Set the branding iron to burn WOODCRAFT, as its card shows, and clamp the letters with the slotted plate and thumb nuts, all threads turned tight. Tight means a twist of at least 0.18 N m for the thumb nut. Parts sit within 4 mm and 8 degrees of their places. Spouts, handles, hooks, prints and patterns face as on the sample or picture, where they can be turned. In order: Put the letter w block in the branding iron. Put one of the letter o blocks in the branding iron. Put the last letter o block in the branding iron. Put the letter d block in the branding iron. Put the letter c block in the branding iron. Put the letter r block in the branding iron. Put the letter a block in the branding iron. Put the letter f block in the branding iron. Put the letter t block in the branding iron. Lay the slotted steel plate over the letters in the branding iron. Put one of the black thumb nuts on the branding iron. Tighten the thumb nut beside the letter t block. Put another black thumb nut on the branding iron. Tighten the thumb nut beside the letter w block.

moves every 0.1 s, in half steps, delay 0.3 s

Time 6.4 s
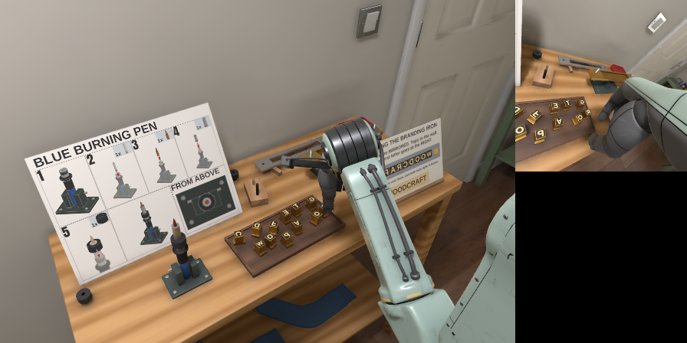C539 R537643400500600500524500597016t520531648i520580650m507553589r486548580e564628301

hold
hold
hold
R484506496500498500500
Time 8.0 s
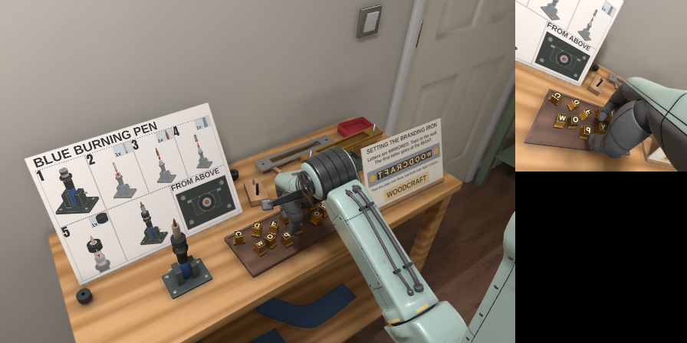C539 R513655394501600500471500596016t520531648i521581650m507553589r486548580e567626297

R459518489501468503500
R469516491501476503500
R481510494499486502500
R490504498
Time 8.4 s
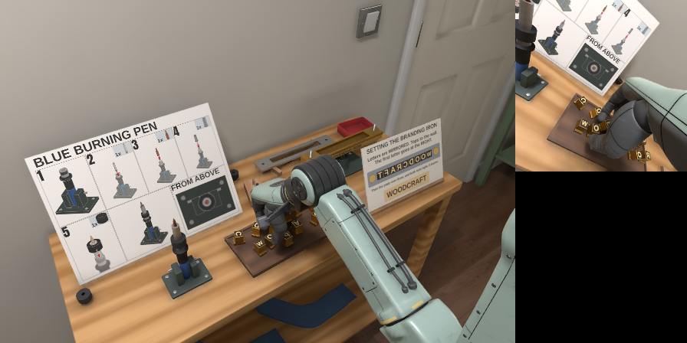C539 R503660392501600501446500584016t520531648i521581650m507553589r486548580e566627298

R498500499500498500500
R500500500
hold
R500502500
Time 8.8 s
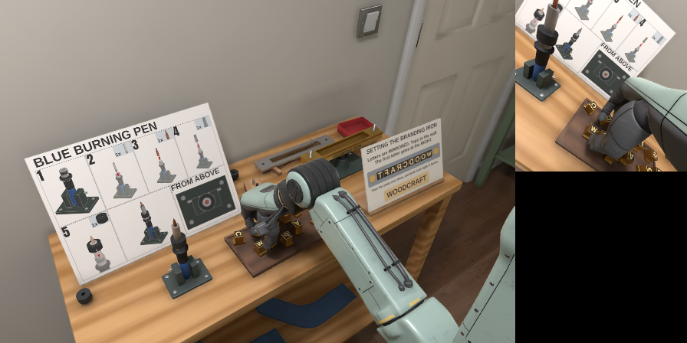C539 R500661391500600500441500580016t520531648i521581650m507553589r486548580e566627299

R498510504
R497522507
R497528507
R498526504t500501500
R500520500t500504500i500496500
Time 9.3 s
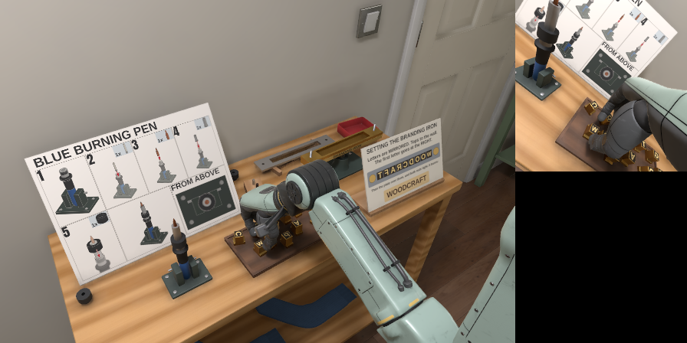C539 R499664391500600500441500580016t520531648i521581650m507553589r486548580e565627299

R501512498
R501506498t500504500i500496500
R500502500t499503500i500496500
Rt499503500i500496500
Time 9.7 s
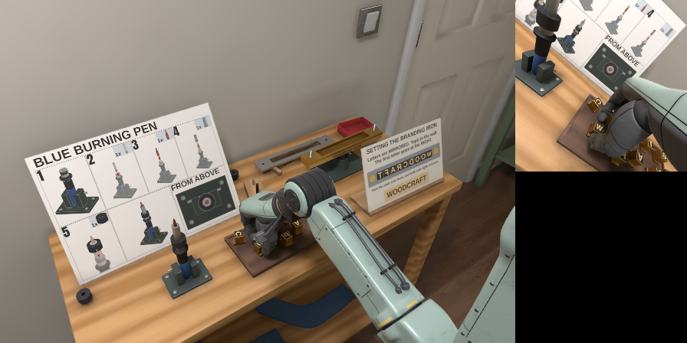C539 R499668392500600500441500581012t520534648i521578650m507553589r486548580e566627299

R500500500t500503500i501496500
Rt500503500i500496500
R500496500t500501500i500498500
R500480500t501507498i501493498m501500498r500500498
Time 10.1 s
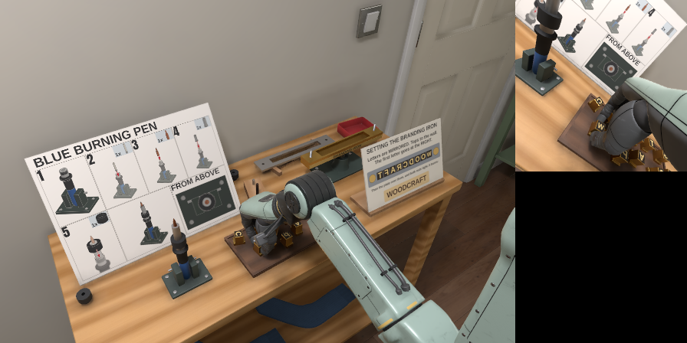C539 R499668392500600500441500581007t519538648i521574650m507553589r486548580e566627299

R502460501t501513496i502488496m501500496r500500496
R505432504499500502500t501514496i502486495
R508410508501500503500t501515496i502485495m500500496r500500496
R514400513502502501500m500500496r500500497
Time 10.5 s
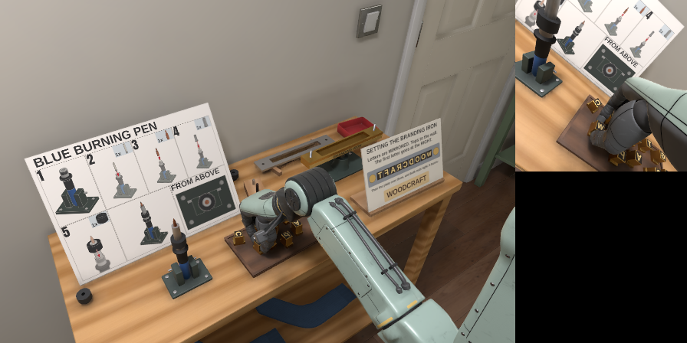C539 R499664392500600501441500581004t519539648i521573650m508553587r486548578e566627299

R521398518502502501500t502515496i502486496m500500496r500500497
R528398525502502501500m500500496r500501497
R534404532500502500500
R542410539500502500500m500500497r500501497
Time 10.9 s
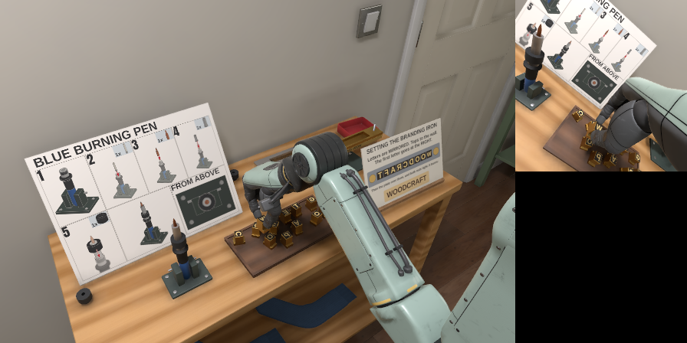C539 R502643395498600502442497581004t519540648i521572650m508553582r486548573e562627305

R548414544502502501500m500500497r500501497
R554422551502502501500
R559430555502502501500m500501498r500501498
R565440562502504501500
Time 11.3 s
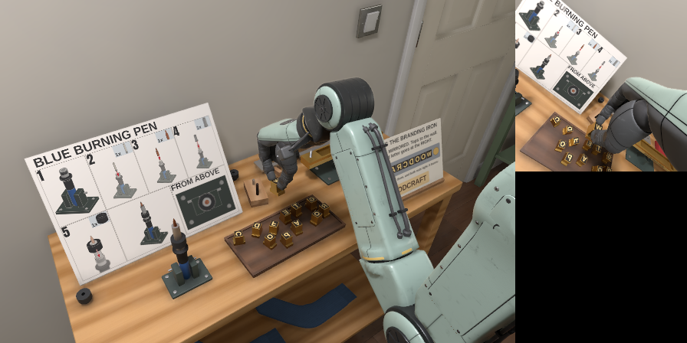C539 R511623403497600504443495582003t519540648i521572650m508553578r486550569e557625320

R568448566
R571458569502502501500
R572468572502502501500
R574480572502502501500
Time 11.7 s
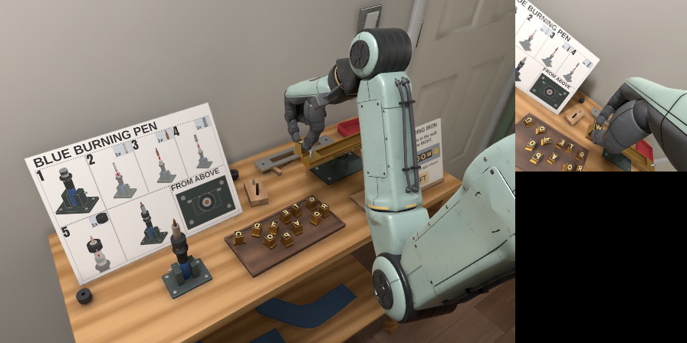C539 R525609416496600505445494583004t519540648i521572650m508554576r486551568e557621338

R575488575504504502500
R572498576
R572508576503502499500
R569520577504504500500
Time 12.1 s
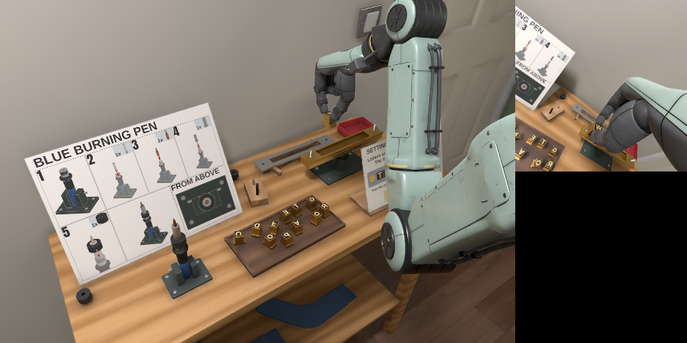C539 R542604433495600506447492584004t519540648i521572650m508554576r486551568e564615351

R566530576504504502500
R562540574504504502500
R558548574
R550558571504502500500
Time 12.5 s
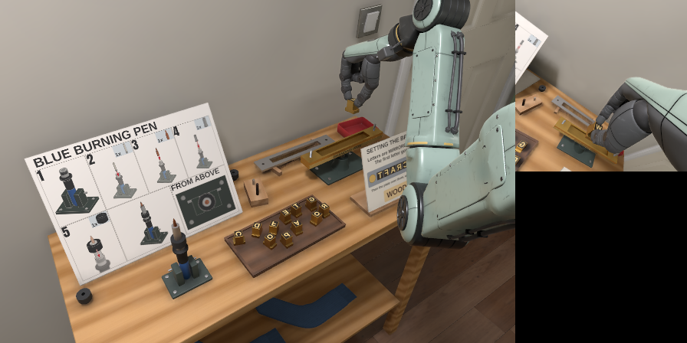C539 R557608450494600507448491585004t519540648i521572650m508554576r486551568e571610359

R544568566506504501500
R535578561506504501500
R529584556
R518586549504504500500
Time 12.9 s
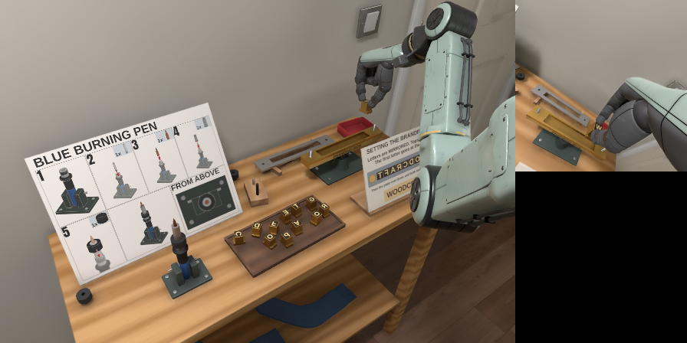C539 R570623468493599509450488586004t519540648i521572650m508554576r486551568e576607363

R509584541
R502568527504502500500
R497546516
R497522507
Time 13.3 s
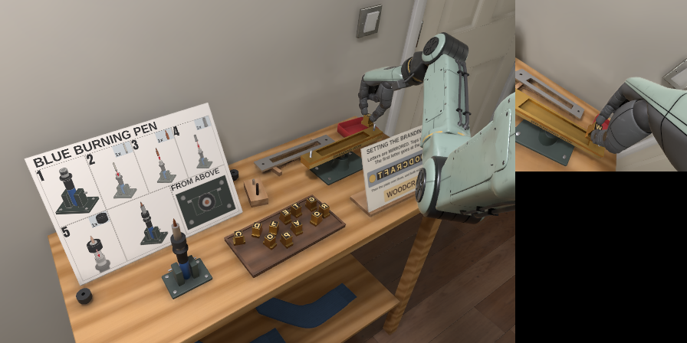C539 R574639477492599510452487587004t519540648i521572650m508554576r486551568e578604366

Rt503514496i502485495r500501500
hold
hold
R498500499
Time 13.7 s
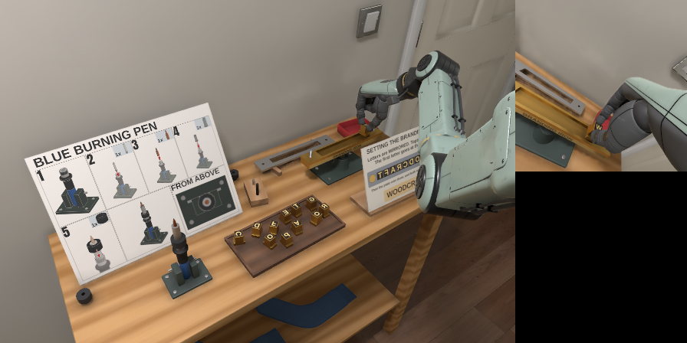C539 R575645480492599512452486587004t519540648i521572650m508554576r486551567e578604366

hold
R499498497504500502500
R499498497506502501500
R500500496512502498500
R499498493515502500500
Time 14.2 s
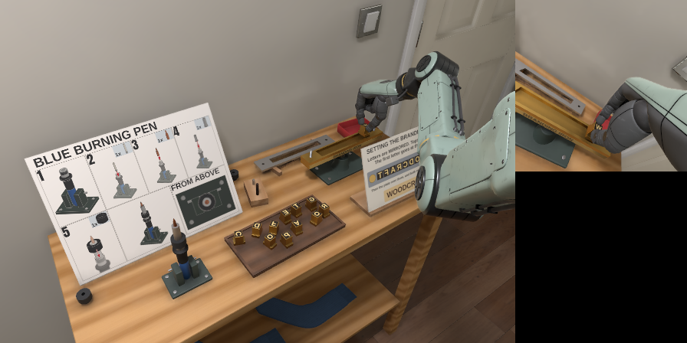C539 R574645480492599513452485586004t519540648i521572650m508554576r486552568e578605365

R499498493515504500500
R498498495513502501500
R499502497506500501500
R500506500503500499500
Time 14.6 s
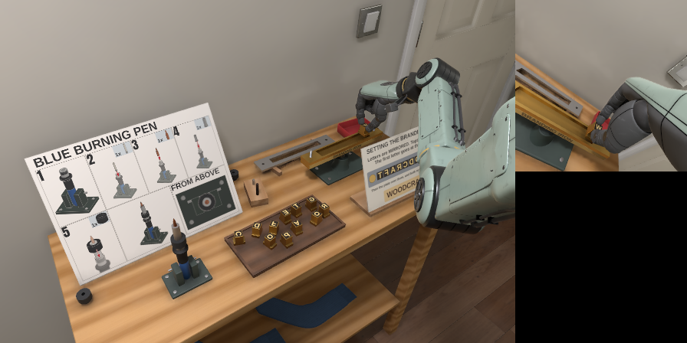C539 R574645479493597522454477586004t519540648i521572650m508554576r486552568e576609359

R500506500
R500506500
R501504498
R504504495
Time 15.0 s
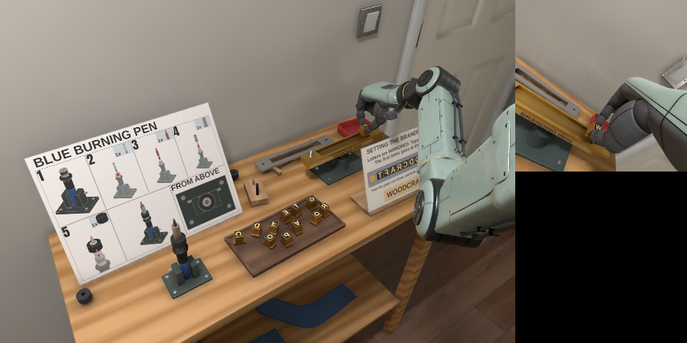C539 R574646479493596527454473585004t519540648i521572650m508554576r486552568e576610357

R504504495
R503504499496502498500
R501504503492502494500
R501504509486500492500
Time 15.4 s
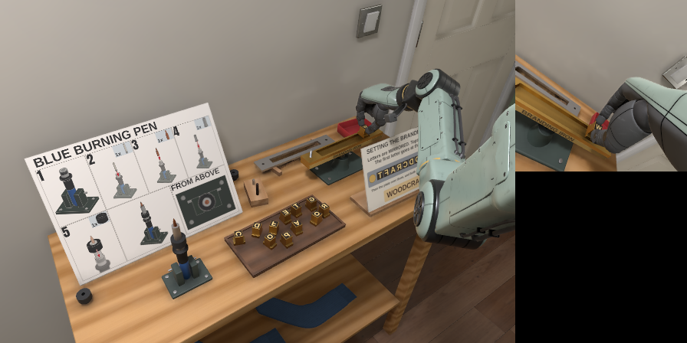C539 R575647478493596527454473585004t519540648i521572650m508554576r486552568e576611357

R498502510486500492500
R499500506492500494500
R501500503495500496500
R500504500
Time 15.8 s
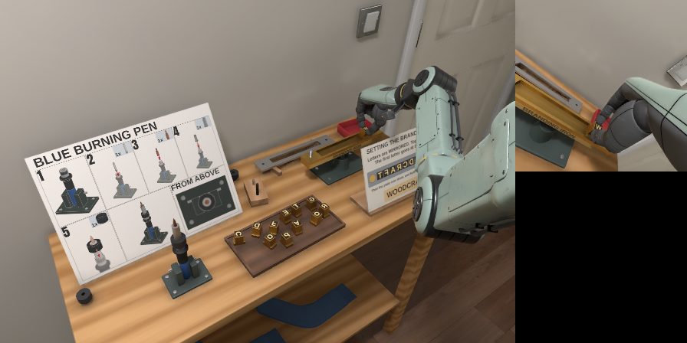C539 R575648479497598520453481587004t519540648i521572650m508554576r486552568e576608362

R500504500500500500500
R500504500
hold
hold
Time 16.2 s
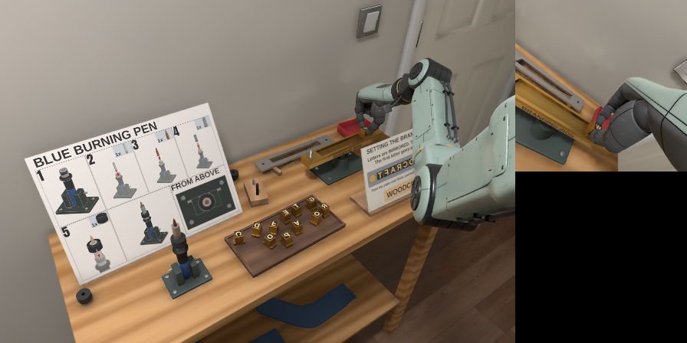C539 R575648479500599516453485587004t520540648i521572650m508554576r486552568e576607363

Rt501507498i501492498
Rt500499500i500499500
Ri500501500
hold
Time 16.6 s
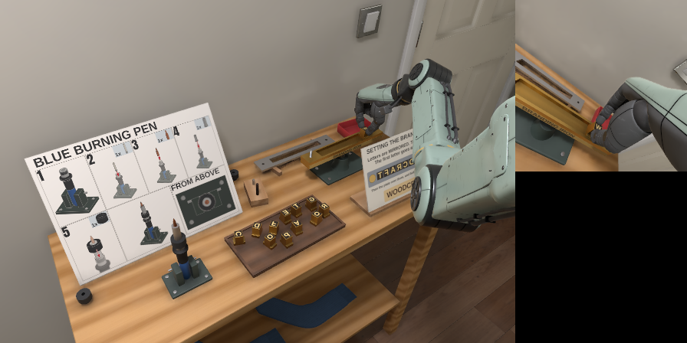C539 R575648479499599517453485587004t520540648i521572650m508554576r486552568e576607363

Rt500500499i500501500
Rt500499500i500501500
Rt500495500i499505500m500500501r500500501
Rt500492500i499508499m500501504r500498505
Rt500494500m500499507r500497508
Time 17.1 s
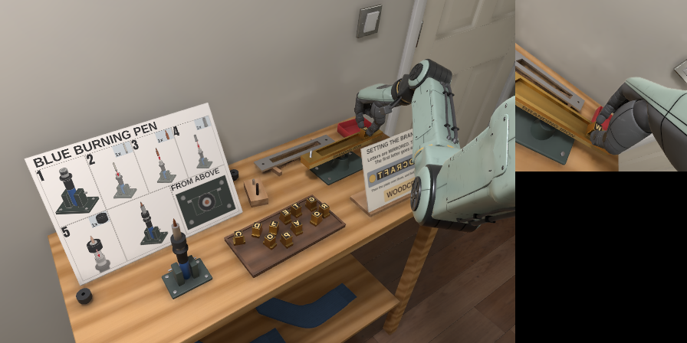C539 R575649480499599516453485587007t519538648i521574650m508554576r486552568e576607363

Rt500498500i499503500m500496507r500497508
Rm499499507r500499506
Ri500499500m499500506r500500504
R498490499
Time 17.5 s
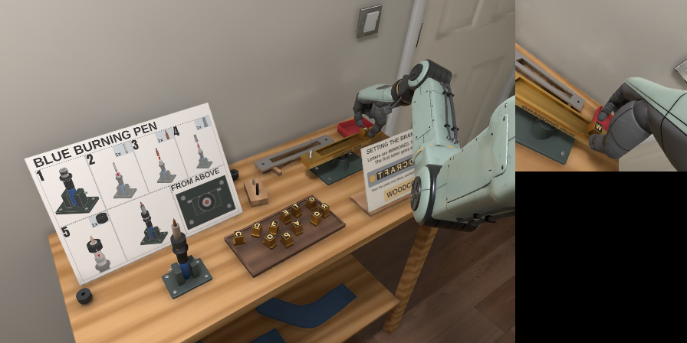C539 R575649480499599516453485587017t519531648i520582650m509552583r486549575e576607363

R495472496i500499500
R483456480500498500500m500500501
R466448457498494499500
R451452440496492500500t500499500
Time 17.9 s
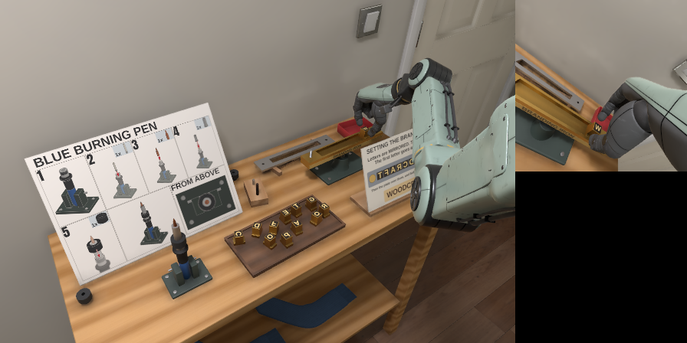C539 R574646479499599517453485587016t519531648i520581650m508552589r486549579e575607363

R441462429494492500500t501504500i501495499
R435476423494492499500t500501500i500498500
R432484419494492499500t500501500i500498500
R430492418494492499500t501506499i501493499m500500498r500500498
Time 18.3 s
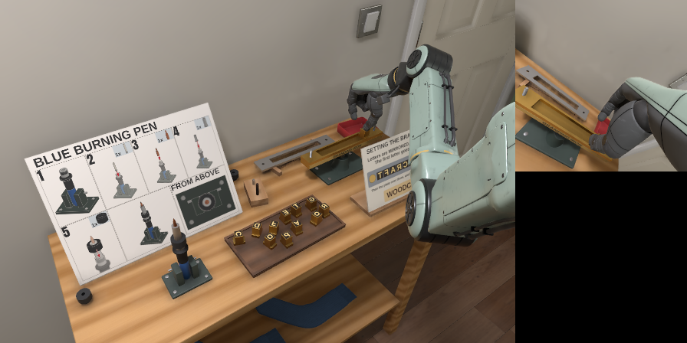C539 R564636467499599515449487585015t519532648i520580650m508552589r486549579e571612356

R432498419496492500500t500501500i500498500m500501500r500500501
R432504419495492502500t500499500i500502500r500500501
R431510416493492501500t499497501i499504501m500500502
R433514417494492499500
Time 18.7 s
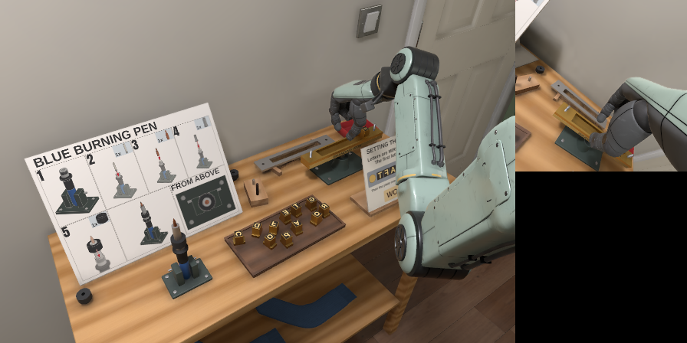C539 R549633449499599512444490582008t520536648i521575649m508552588r486549579e566619344

R432516419494492499500
R432520419494492499500
R434524420494492499500
R435528423496492500500
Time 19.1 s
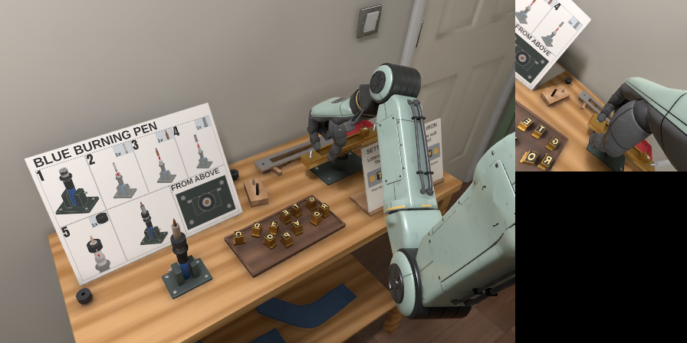C539 R534636431499600508440493579013t519533649i520579650m508552590r486549580e561623330

R436532425496492500500
R438540426494492499500
R440546427496492500500
R445554435496494500500
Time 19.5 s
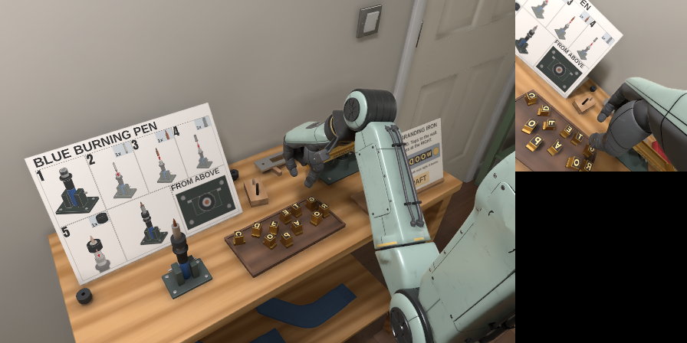C539 R520642413500600505435496576013t519533649i520579650m508552590r486549580e560626316

R454564446496494500500
R470562463496494500500
R484548480497496501500
R494532493
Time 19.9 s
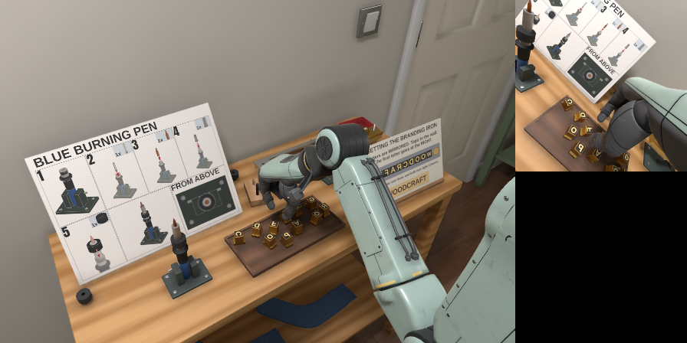C539 R508654398500600502431499573013t519533649i520579650m508552590r486549580e562627304

R499514497499498502500
hold
hold
hold
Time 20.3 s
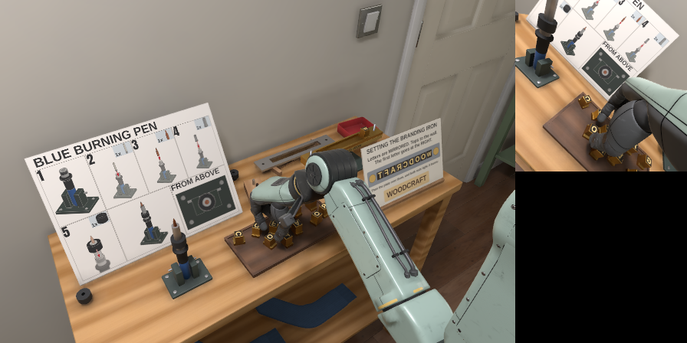C539 R506662396500600500430500571013t519533649i520579650m508552590r486549580e564627301

R497510503
R494520504
R495524502
R497522501t500503500i500497500
R500518500t500506500i501493500
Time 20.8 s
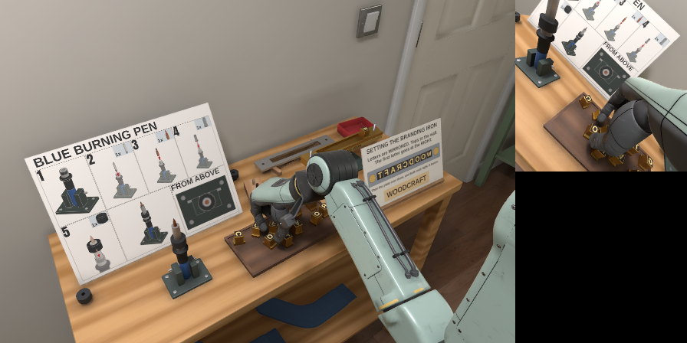C539 R505663396500600500429500571013t519533649i520579650m508552590r486549580e564627301

R500512500t500506500
R500506500t500505500i501493500
R502504501t500503499i500496499
R503502503t501508497i501491497m500500497r500500498
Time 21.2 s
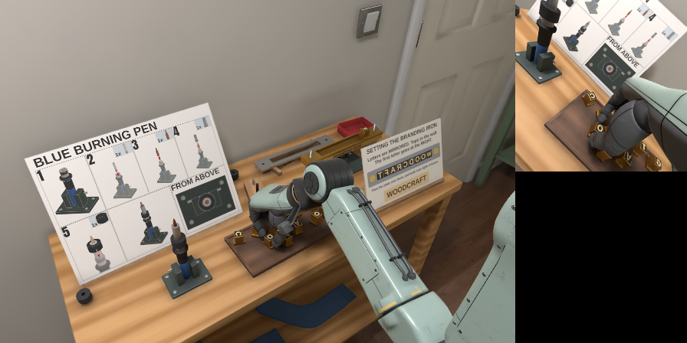C539 R505668396500600500429500571007t519537649i521575651m508552590r486549580e564627301

Rt501514496i502486495m500499496r500500496
Rt502516495i503485495
R502498501t502516495m500500496r500500497
R502484501i502485495m500500496r500500497
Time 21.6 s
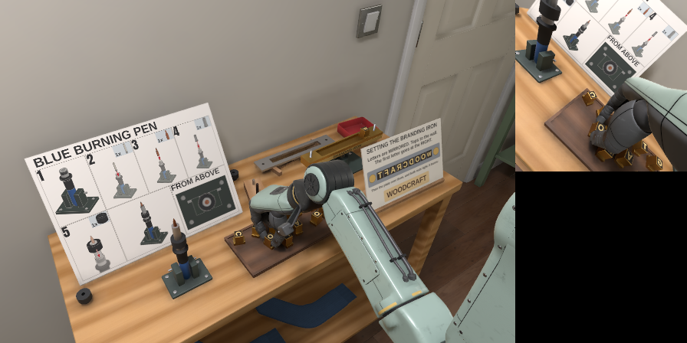C539 R505668396500600500429500571005t519538649i521572650m508552588r486549579e564627301

R502464505m500500496r500500497
R511440515500504500500m500500496r500501497
R521424526502506501500m500500496r500501497
R535424541503506503500
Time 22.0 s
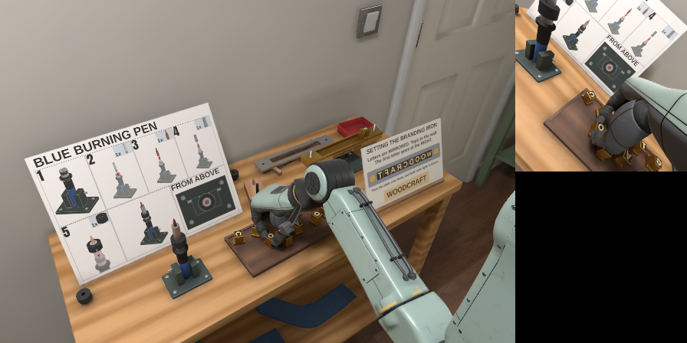C539 R505666397500600500429500571003t519539648i521572650m508552583r486549574e563627302

R546434554501506503500m500501497r500501497
R553446564502508501500
R559456571504508502500
R560466573504506502500m500501498r500501498
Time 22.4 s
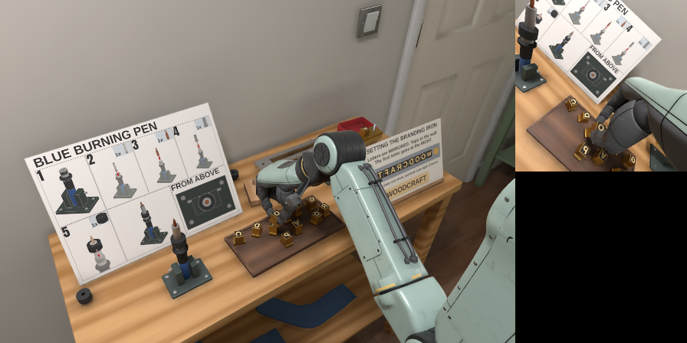C539 R511650404498600502433497574003t519539648i521572650m508552579r486550571e561627310

R562474574502506501500
R564482575502508501500
R563486577504508502500
R563490577504508502500
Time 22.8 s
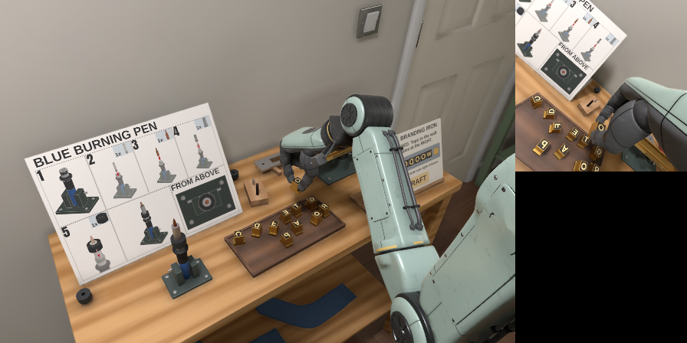C539 R524641420496600504436495577004t519539648i521572650m508554576r486551568e560625324

R565494577504508502500
R565498577504506502500
R563500577504506502500
R563504577506508502500
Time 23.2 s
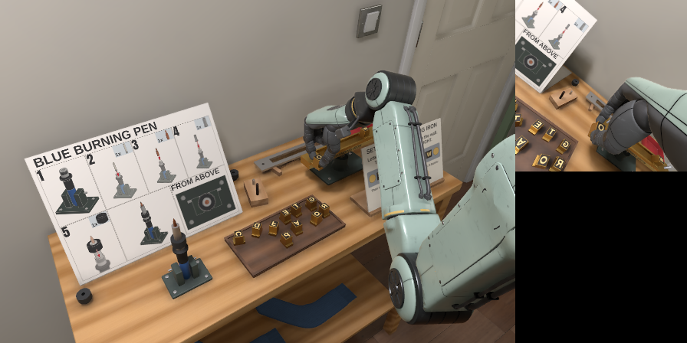C539 R540638439495600506442492581004t519539648i521572650m508554576r486551567e563621337

R563508577506508501500
R563510577504508500500
R561512576504508502500
R556518574506508502500
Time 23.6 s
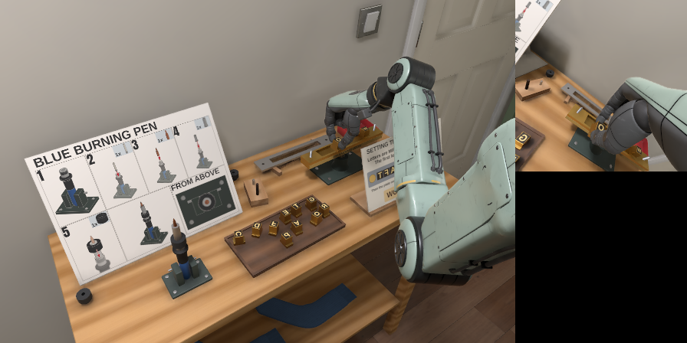C539 R553639455493599508446489583004t519539648i521572650m508554576r486551567e569616349

R549522564506506501500
R532522546504504500500
R518518529503504499500
R505510513
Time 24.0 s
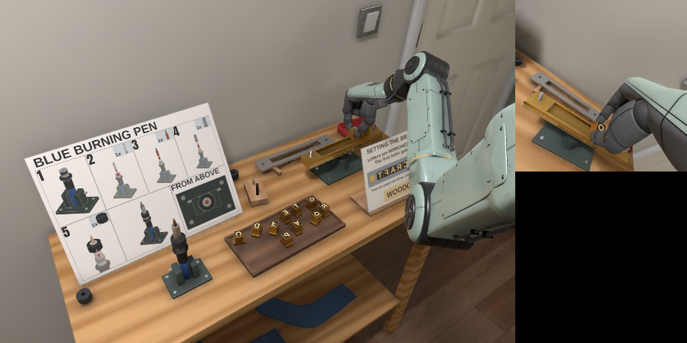C539 R566643471492599511450487586004t519539648i521572650m508554576r486551567e574609361

R501504503
hold
hold
R496504498
